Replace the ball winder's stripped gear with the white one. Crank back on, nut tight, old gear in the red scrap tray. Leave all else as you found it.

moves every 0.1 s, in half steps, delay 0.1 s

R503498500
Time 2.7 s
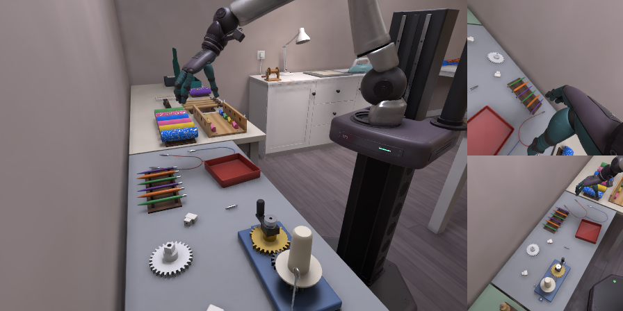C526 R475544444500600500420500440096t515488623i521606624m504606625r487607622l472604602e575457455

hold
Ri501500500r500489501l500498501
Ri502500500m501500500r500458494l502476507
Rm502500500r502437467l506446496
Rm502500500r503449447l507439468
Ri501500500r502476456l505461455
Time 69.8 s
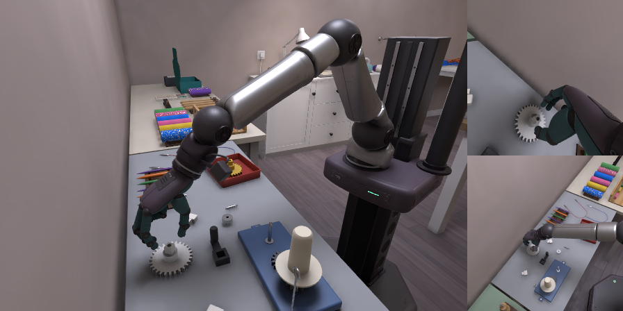C526 R468591346500600500411500455040t515519625i523575625m507574625r490541566l479539559e560506407

R502516504
R502532504
R503544505
R503542503
R502532501
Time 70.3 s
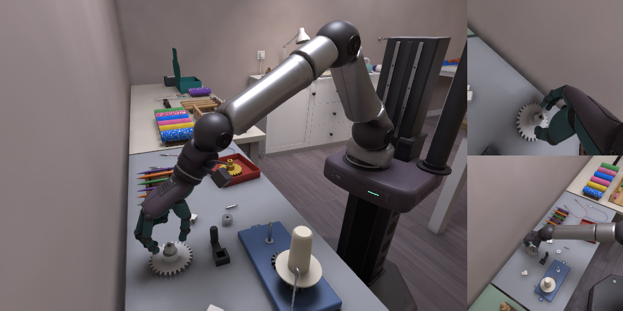C526 R468596346500600500411500455040t515519625i523575625m507574625r490541566l479539559e558508406

R502524501
R500516503
R500510503
R502504501
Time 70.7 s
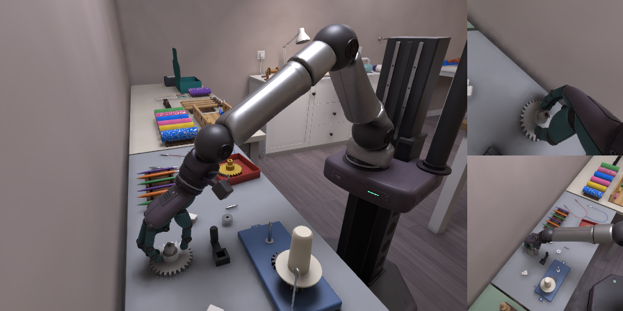C526 R468601346500600500411500455040t515519625i523575625m507574625r490541566l479539559e557509405

hold
R502500501
hold
hold
Rt500506500i500495500m500495500
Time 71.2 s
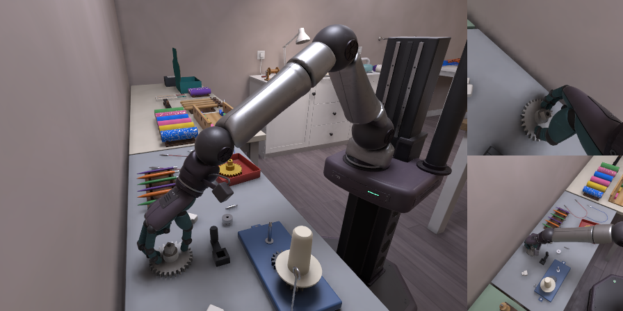C526 R468601346500600500411500455040t515519625i523575625m507574625r490541566l479539559e557509405

hold
Ri500495500m500495500
Rt500505500i500495500m500495500
Rt500505500i500495500m500495500
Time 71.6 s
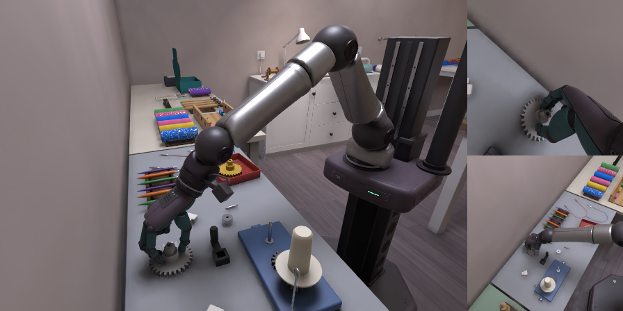C526 R468601346500600500411500455028t515525625i523569626m507568625r490541566l479539559e557509405

Rt500505500i500495500m500495500
Rt500501500i500499500m499500500
Rt501507498i500497499m500498499r500500499
Rt501514496i499494498m500495498r500500497l500500497
Rt502518494i499491497m500492497l501500497
R502488501r500500497
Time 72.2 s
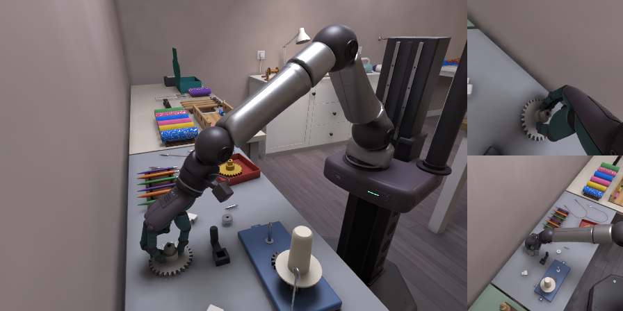C526 R468601346500600500411500455022t515529624i524566626m507566625r490541564l478539558e557509405

R502470501t501517495i499490497m499491497r500500497l501501498
R507444504498498499500l500500498
R522420505498494499500r500500497l500500498
R545412509500486500500m500492497r500500497l500500498
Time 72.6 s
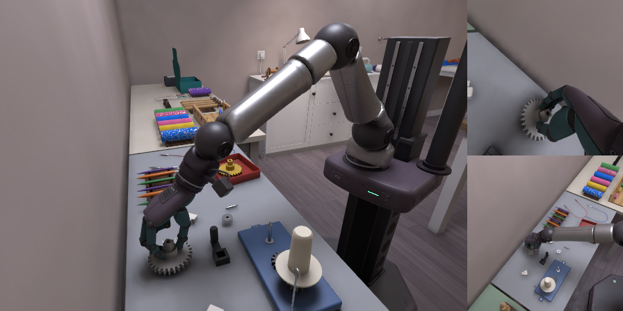C526 R469596346500600500411500454022t515529624i524566625m506565625r491541561l479540555e560506407

R573418513500476500500
R593434517500468500500r499501497l500501498
R602448519500460500500
R603462518500458500500
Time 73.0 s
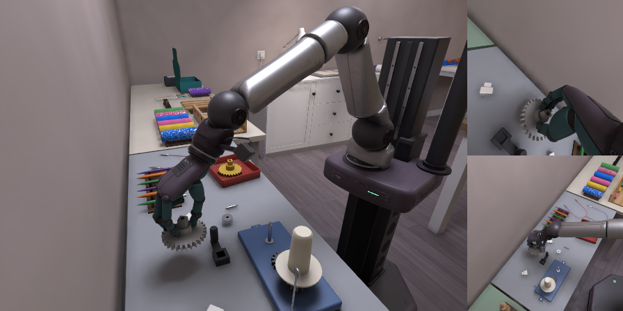C526 R481583348500600500418500442022t515529624i524566625m506565625r490541558l479540553e568496418

R599470517501456498500r500501499l500501499
R602478517501456498500
R606482518500456497500
R612488520498458499500r500501499l500500499
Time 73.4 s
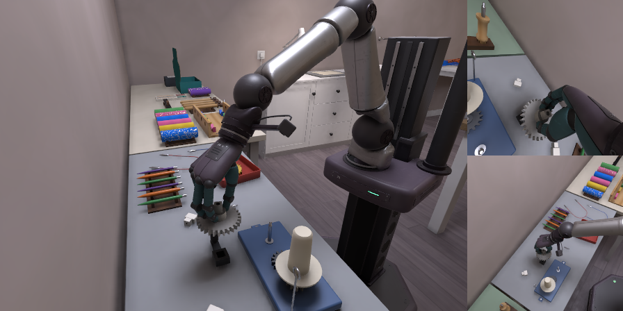C526 R498578351500600500436500423022t515529624i524566625m506565625r490542557l478542552e576491429

R609494520498466499500
R596504517500474500500
R575512514500482500500
R549516511
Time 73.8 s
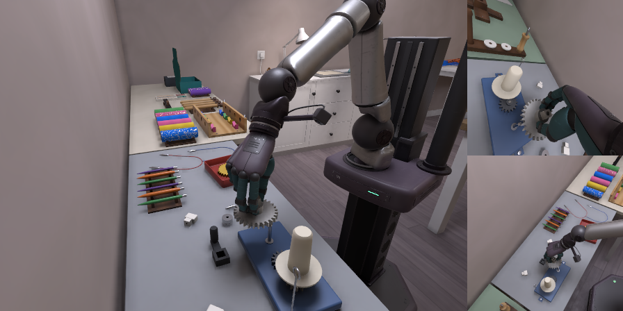C526 R516577354500600500452500412022t515529624i524566625m506565625r490543556l478542551e584487435

R526516507
R511514502501498498500
R504512501
R502508501
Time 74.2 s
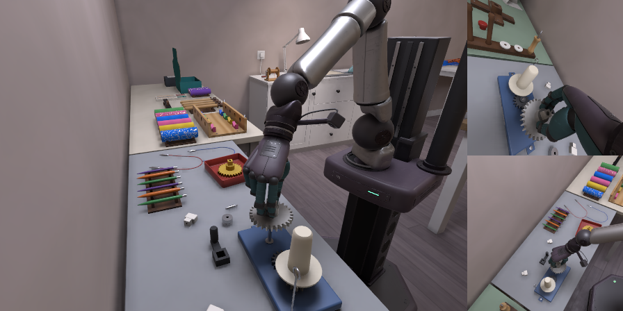C526 R520580355500600500455500411022t515529624i524566625m506565625r490543556l478542551e585487436

hold
hold
hold
R499502504497500500500
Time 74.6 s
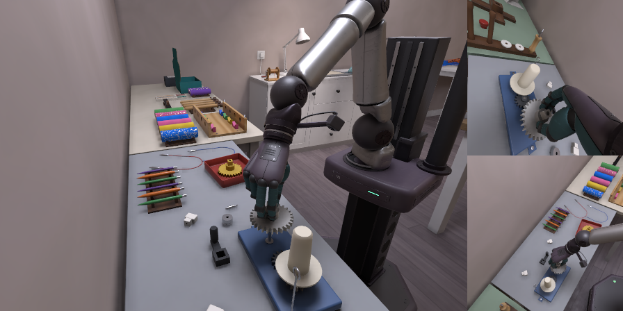C526 R520581355500600501455501411022t515529624i524566625m506565625r490543556l478542551e584487435

R500504506
R500510506
R500512506
R502518504
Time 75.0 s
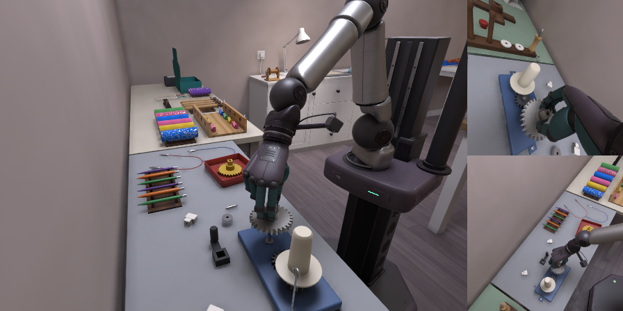C526 R520583355500600499455500411022t515529624i524566625m506565625r490543556l478542551e584487436

R500520503
R502528501
R502534501
R502538501
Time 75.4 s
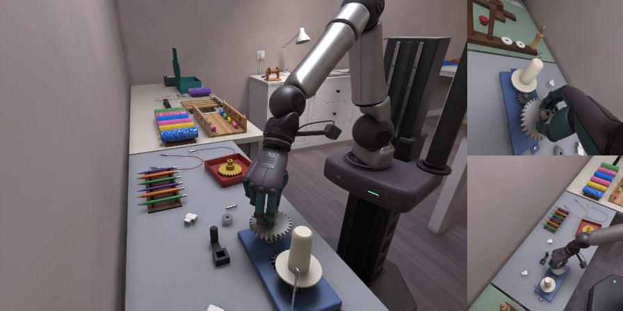C526 R520587355500600500455500411022t515529624i524566625m506565625r490543556l478542551e582488436

R500536503
R500530503
R500522503
R502516501
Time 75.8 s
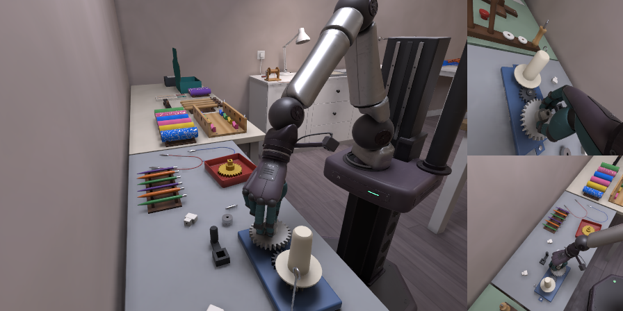C526 R520593355500600500455500411022t515529624i524566625m506565625r490543556l478542551e577490435

R502514501
R502510501
R500508503
R500506503
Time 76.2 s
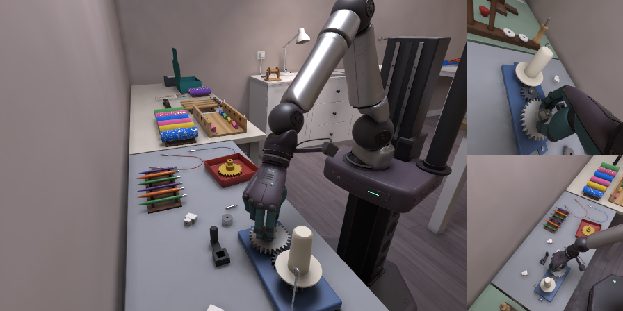C526 R520596355500600499455500411022t515529624i524566625m506565625r490543556l478542551e576490435

R502506501
hold
hold
hold
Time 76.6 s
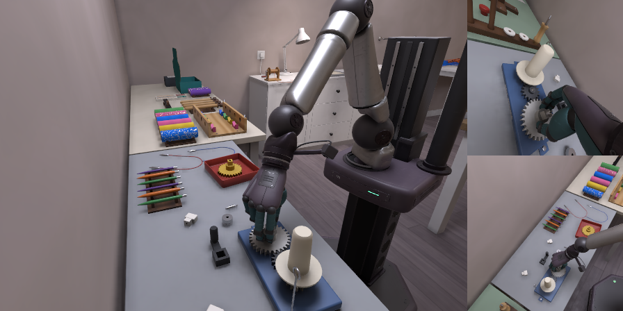C526 R520596355500600499455500411022t515529624i524566625m506565625r490543556l478542551e575491434

Rt501512497i499493498m500494498
R500498503t500504499i499497499m500498499
Rt500499500i500501500m500501500
Rt500497500i500503500m500503500
Rt500495500i500505500m500505500
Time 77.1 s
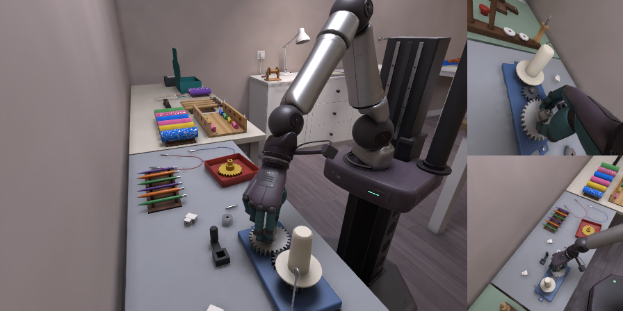C526 R520596355500600499455500411025t515527624i524568625m506567625r490543556l478542551e575491435

Rt500489500i500511500m500511500r500500503l500499504
Rt500491500i500508500m500508500r500499504l500499503
Rt500495500i500504500r500498507l501498506
Rr500499504l501500503
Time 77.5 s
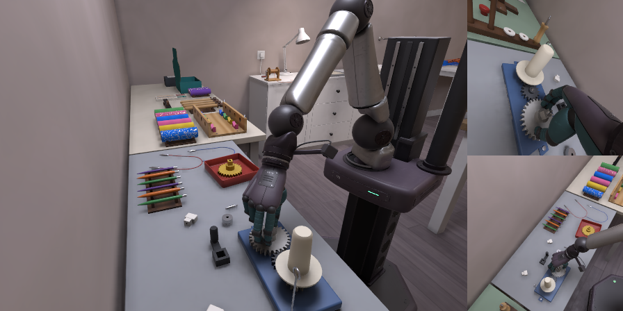C526 R520596355500600499455500411044t515518624i524577625m506576625r490542559l478540554e575491435

Rr500501503l500500503
Rr500500502l500500502
hold
R502494501
R502478501r500499501l501500501
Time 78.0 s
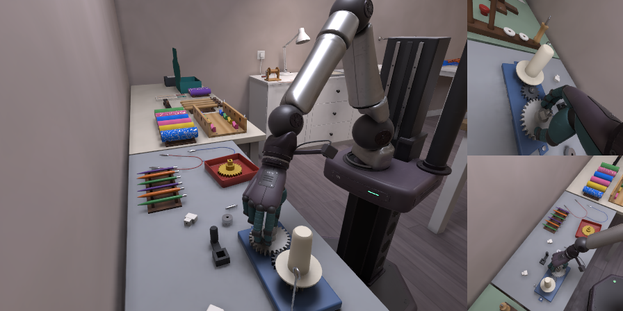C526 R520596355500600499455500411044t515517624i524576625m506576625r490541564l478540558e575491435

R497458500500502500500r500499502
R477440493500514500500
R452436485500528500500l500499501
R435454478500550500500
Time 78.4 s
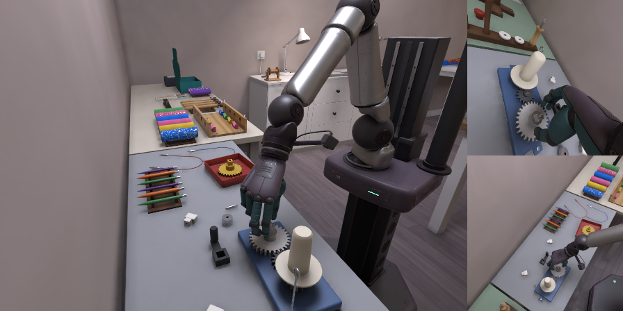C526 R517588354501600500449500414044t515517624i524576625m506576625r490540566l479539559e580489433

R424476474500568500500
R420494470500578500500
R415504469500582503500
R421510472500570503500
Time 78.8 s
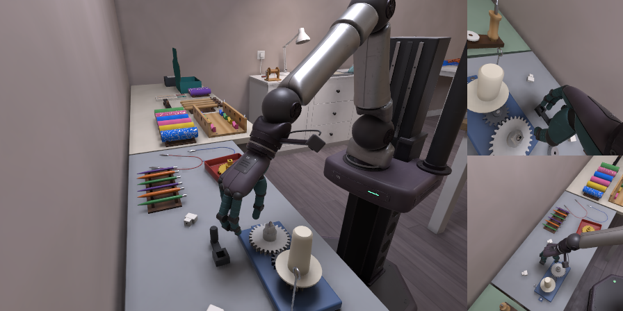C526 R503586349502600500418501442044t515517624i524576625m506576625r490540566l479539560e582491418

R435516478500554503500
R456520486500534503500
R475522492500518503500
R491518498
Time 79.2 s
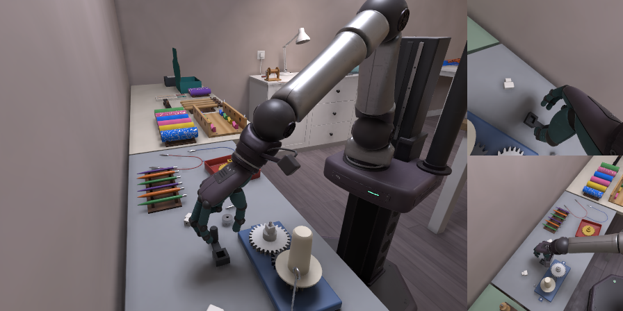C526 R494589346500600500407500464044t515517624i524576625m506576625r490540566l479539560e581495406

R496512502
R500508503
hold
hold
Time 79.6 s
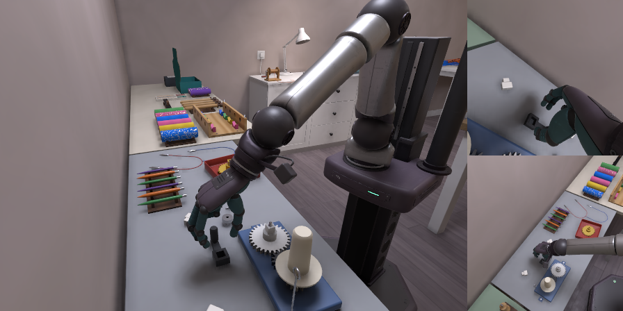C526 R494591346500600500406500465044t515517624i524576625m506576625r490540566l479539560e581496404

hold
R503518503
R503538503500498500500
R503552503
R502554501500498500500
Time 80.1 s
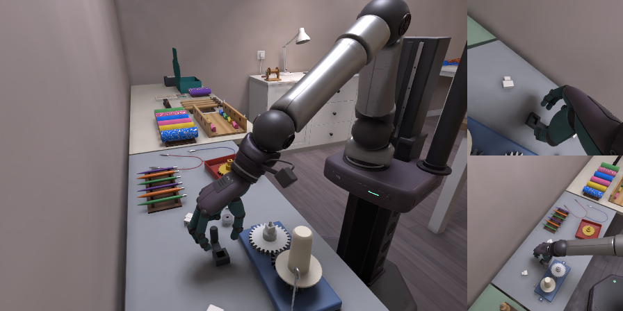C526 R494595346500600500406500465044t515517624i524576625m506576625r490540566l479539560e580497402

R503544503
R503532503
R500520503
R500512503
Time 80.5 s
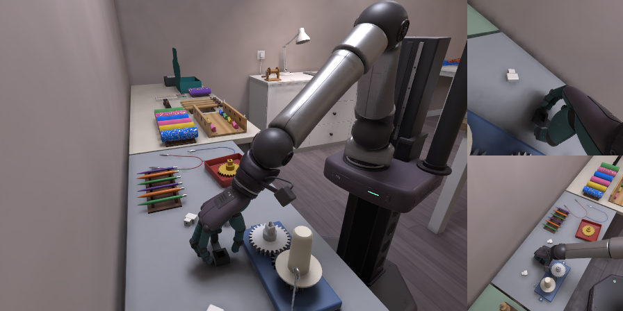C526 R495602346500600500407500464044t515517624i524576625m506576625r490540566l479539560e578499400

hold
hold
hold
Rt500505500i500495500m500495500
hold
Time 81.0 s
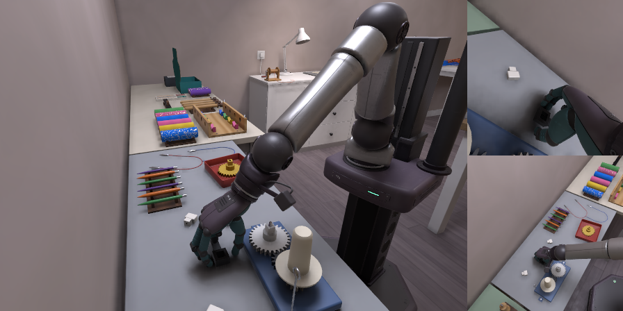C526 R495604346500600500407500464044t515517624i524576625m506576625r490540566l479539560e578499399

Rt500505500i500495500m500495500
Rt500504500i500495500m500495500
Rt500504500i500495500m500495500
Rt500504500i500495500m500495500
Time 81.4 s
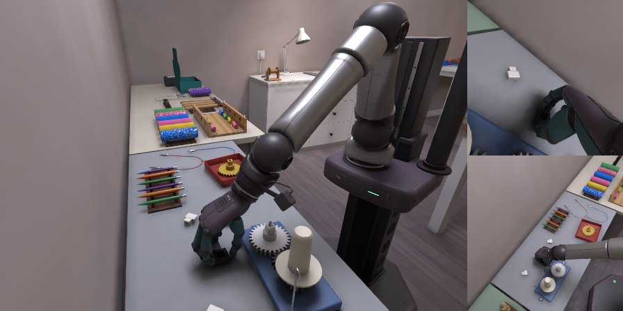C526 R495604346500600500407500464031t515523624i524569625m506569625r490540566l479539560e578499399

Rt500504500i500495500m500495500
Rt500501500i500499500m500499500
Rt501510498i499497499m500497499r500500499l500501499
Rt502518495i499493498m500494497r500500497l501500497
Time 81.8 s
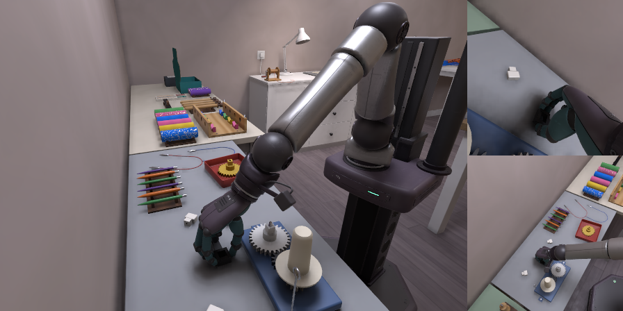C526 R494604346500600500407500464027t515524625i524566626m506566626r490540566l479539560e578499399

R500496503t502523493i498490497m499491496
R500480503t502521494r500500497l501501497
R503460503t502521494i498488497m499489496r500500497l501500497
R516432506r500500497
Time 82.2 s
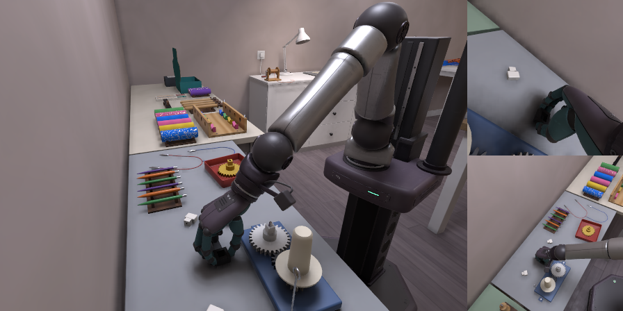C526 R494603346500600500407500464025t515527624i523566625m506567625r490540563l479539557e578499399

R535414514r500500497l500500498
R563410522
R585420531t501521493r500501497l500500498
R596438535
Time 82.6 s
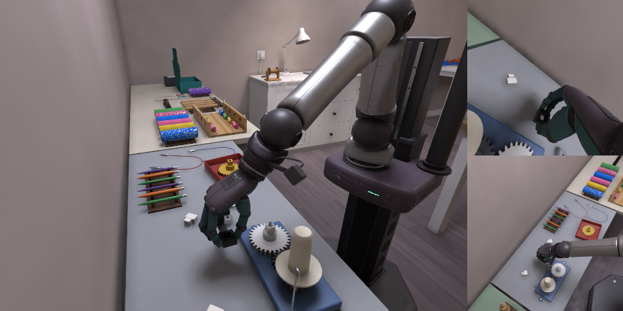C526 R501589348500600500407499464024t515526624i523566626m506566625r491540560l479540554e589491409

R596454535l500501498
R582472531r499501499
R563488525
R539502516
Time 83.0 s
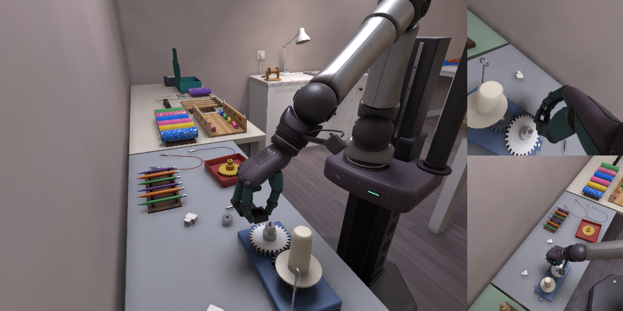C526 R516581353499600500407499464024t515526624i523566626m506566625r490541557l479540552e599487419

R522510508r500501499l500501499
R509512505
R503510503
Rr500502499
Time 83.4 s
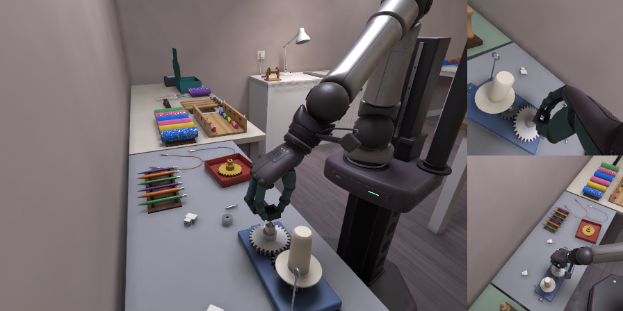C526 R520583355500600500407500464024t515526624i523566626m506566625r490542556l478541551e600486420

hold
hold
hold
R500506503497500500500
R500514503494500500500
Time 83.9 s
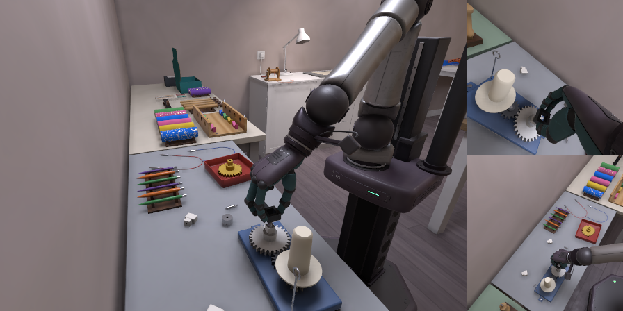C526 R520583355500600500407500464024t515526624i523566626m506566625r490543556l478541551e600486420

R502518504492500503500
R500516506488500505500
R503512508485500508500
R502508510482500508500
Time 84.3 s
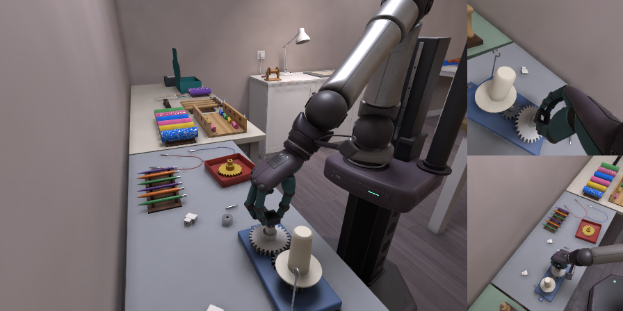C526 R520586355498600495407496464024t515526624i523566626m506566625r490543556l478541551e601486420

R505508507486500507500
R503508505
hold
R500504503
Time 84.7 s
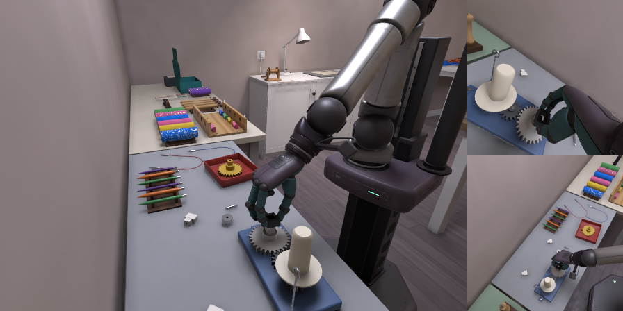C526 R521588355494599488407490465024t515526624i523566626m506566625r490543556l478541551e602486420

R498502499
R497500497
R498500496
R498500496500498500500
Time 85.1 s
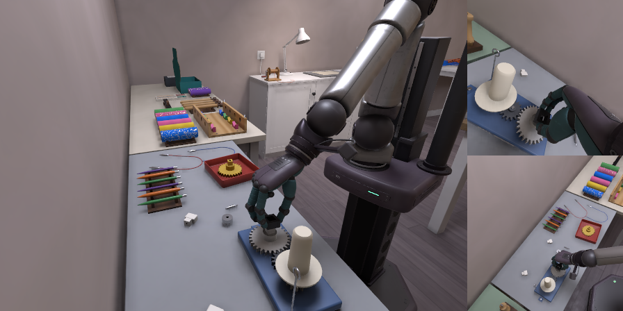C526 R520588355494599488407490465024t514526624i523566626m506566625r490543556l478541551e602486419

R498500496507494498500
R497500495514492493500
R497500495518502492500
R497500497519512490500
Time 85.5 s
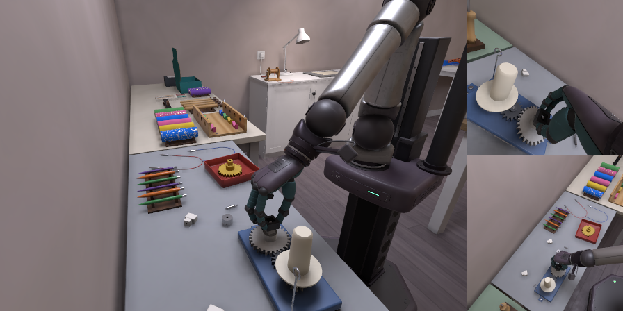C526 R520589354497600493408494462024t514526624i523565625m506566625r490543556l478541551e599487418

R498500499514506493500
R500500503508494497500
R502502504503492500500
R502502504500498500500
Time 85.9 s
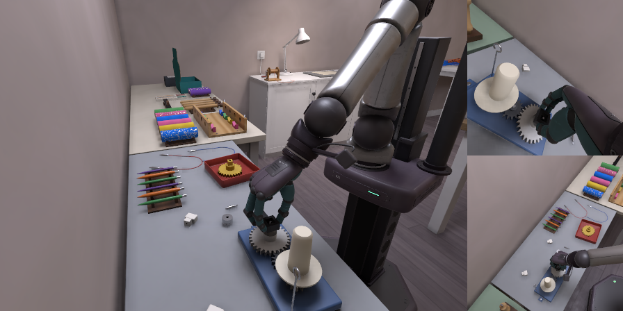C526 R520589354500600500407500463024t514526624i523565625m506566625r490543556l478541551e598487417

hold
R502500504500504500500
hold
hold
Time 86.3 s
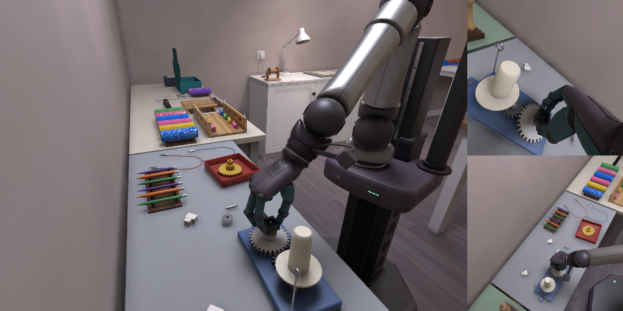C526 R520590354500600500407500464024t514526624i523565625m506566625r490543556l478541551e598487416

hold
hold
R500504503
R500510503
R500512503
